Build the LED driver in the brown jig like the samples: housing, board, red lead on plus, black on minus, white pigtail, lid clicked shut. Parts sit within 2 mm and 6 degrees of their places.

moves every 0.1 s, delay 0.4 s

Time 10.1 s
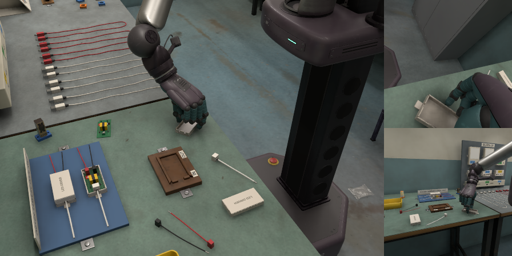C539 R498648444499600500588500453026t515518624i515575625m506544574r490540566l478539560e495550524

Rt500506499i500494499m500500497r500500497l501500497
hold
R501498501t500506499i501494499m500500497r500500497
R501497501500500499500i501494499m500500497r500500497l501500497
R501492500m500500497
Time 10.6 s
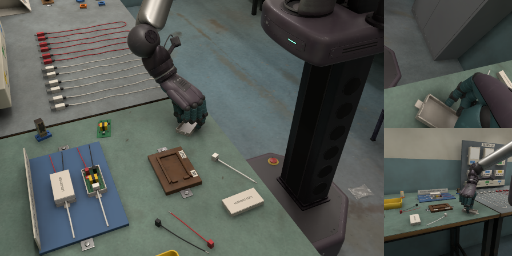C539 R498648444499600500588500453024t515520624i515573625m506543574r490540566l478539560e495550524

R500485500m500500497r500500497
R499477496500506500500m500500497r500500497l500501498
R498471491500515500500
R497470483500528500500t501506499m500500497r500501498l500501498
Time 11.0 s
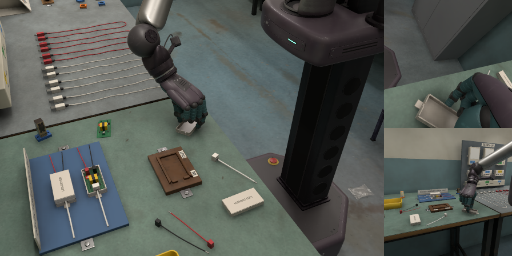C539 R498648444500600500588500453022t515521624i515572625m506544570r490540562l479539556e495550525

R496474476500539500500
R495481471500546500500
R494487469500550500500
R494492468500551500500m500501499r500501499l500501499
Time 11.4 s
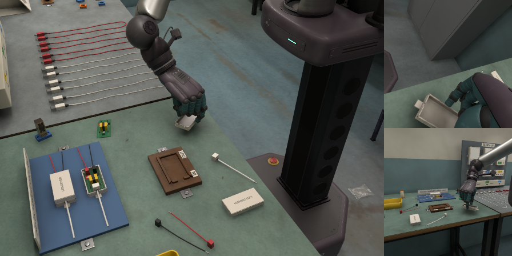C539 R497640442500600500583500445022t515521624i515572625m506544567r490540559l479540553e497543526

R495494468499551500500
R495497468499551500500
R495498468500551500500
R495499468500550501500
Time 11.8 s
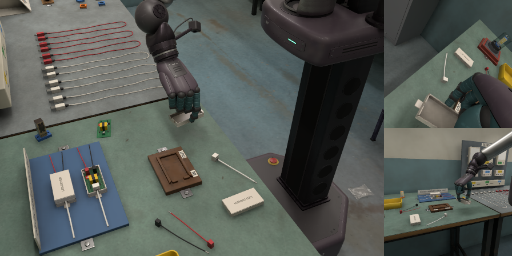C539 R495634432501600501543500410022t516521624i515572625m506544565r490541558l479540553e501530524

R494499469500548501500e539454398
R494500471500546502500e543468402
R493502474501544502500e546481408
R494505476501542502500e552490410
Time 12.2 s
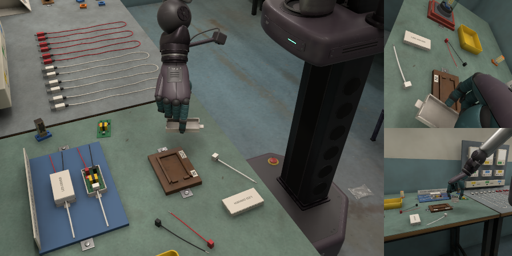C539 R493633421502600501484501401022t516521624i515572625m506545564r490541558l478541552e508512500

R494508476501540501500e554500414
R495513477501538501500e554510418
R496517482501529501500e540517435
R499520489501518501500e521519457
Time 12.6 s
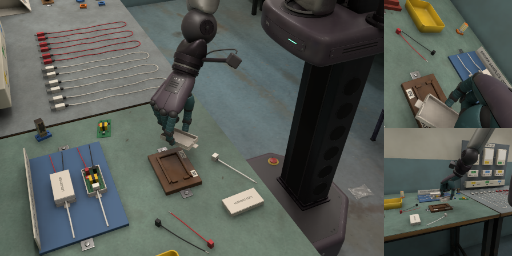C539 R491634411502600500435501424022t516521624i515572625m506545564r490541558l478541552e522503468

R500516496500508501500e506515478
R500509500500503501500e500509490
R501503501
hold
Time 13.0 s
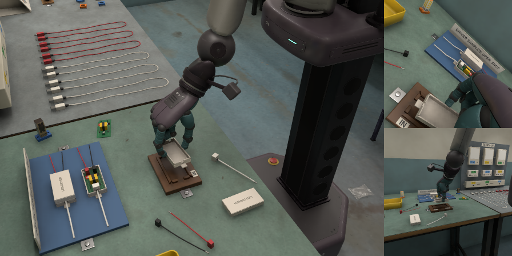C539 R489638403501600500410501457022t516521624i515572625m506545564r490541557l478541552e536507445

hold
hold
R500501501
R500504501
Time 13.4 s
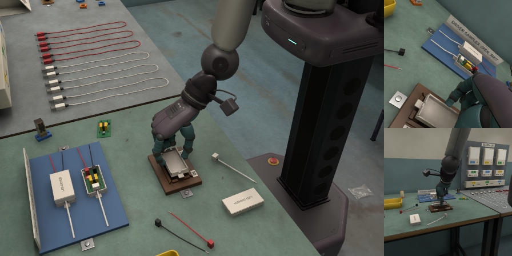C539 R489642403500600500408500461022t516521624i515572625m506545564r490541558l478541552e536509443

R500506502500499500500
R500506502
R500506501
R500504501
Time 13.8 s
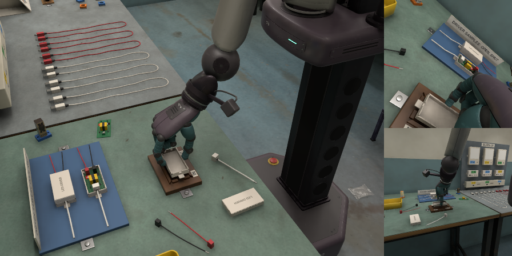C539 R489642403500600500408500461022t516521624i515572625m506545564r490541558l478541552e536510443

hold
hold
Ri500495500r500501500
Rt500502500i500498500
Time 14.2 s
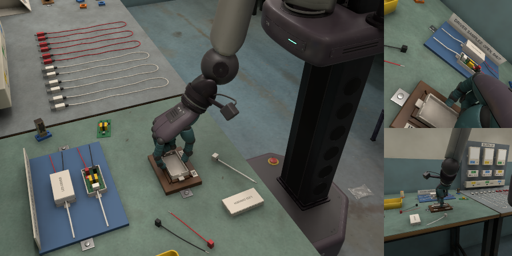C539 R489644403500600500408500460022t516521624i515572625m506545564r490541558l478541552e534511443

Rt500499500i500501500r500499500
Rt500497500i500503500r500499500
hold
Ri500503500
Rm500500501
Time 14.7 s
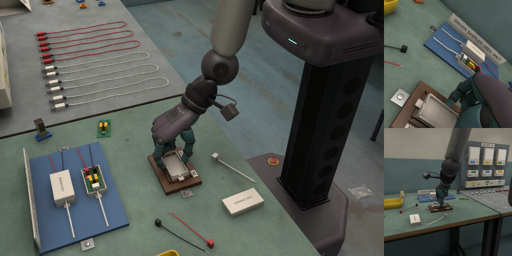C539 R489644403500600500408500460023t515520624i515571625m506545564r490542557l478541552e533511443

Ri500502500
hold
R501495501
R500490501i500502500
R500490500m500499501r500500502l500499501
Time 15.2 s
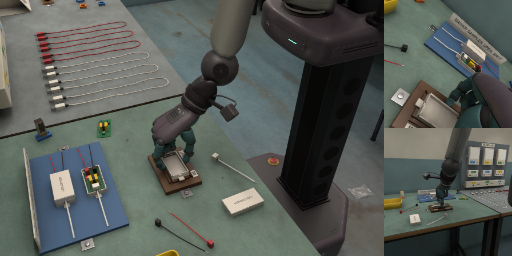C539 R489645403500600500408500460027t515518624i515574625m506545565r490541558l478541552e533511443

R500493501t500499500m500499505r500498503
Rm500500506r500499506l500498505
Ri500501501m500500506
Rm500500505
Rr500500502
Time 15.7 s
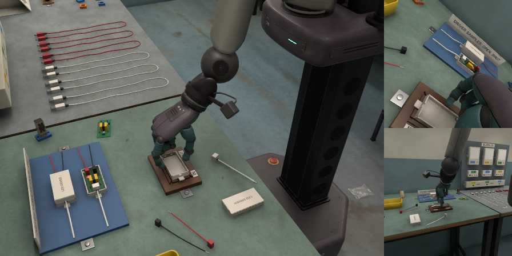C539 R489642403500600500408500460027t515518624i515576625m506544565r490541558l478541552e535510443

Rr500500502l501500502
Rm500500501
R500500502
Rl500500502
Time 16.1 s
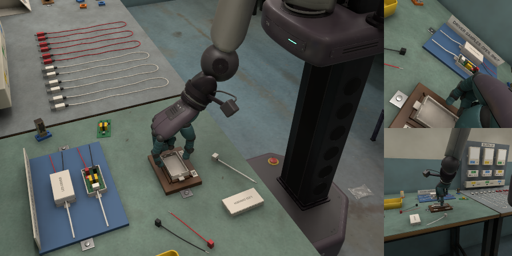C539 R489642403500600500408500460029t515517624i515577626m506544573r490540564l478539557e535509443

hold
Rl500500501
Rr500500501
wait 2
R501502501
